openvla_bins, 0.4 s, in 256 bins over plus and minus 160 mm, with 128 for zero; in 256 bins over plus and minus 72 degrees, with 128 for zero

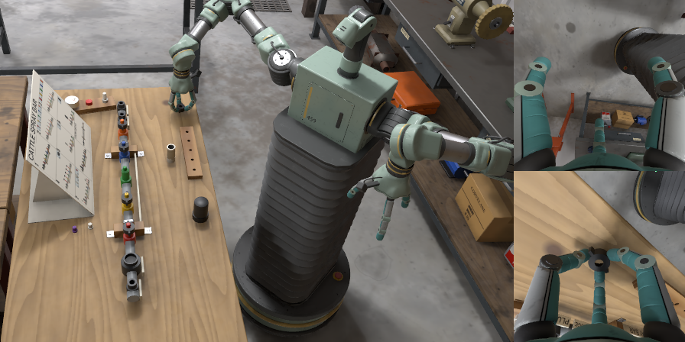R -296 -252 1970, -13 70 70, 34 70 -63, 28, tips 0 -22 146, 19 10 146, -19 11 146. L 312 101 1295, -13 70 70, -79 -50 36, 142, tips 0 82 147, 71 -41 147, -71 -41 147. Base. Camera 2154, 13 -70 -70

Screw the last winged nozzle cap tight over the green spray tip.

126 115 78 131 108 108 23 128 128 128 128 128 128 127 128 128 128 128 128 128 128 128 255 128 128 128 128 128 128 128 128 128 128 128 128
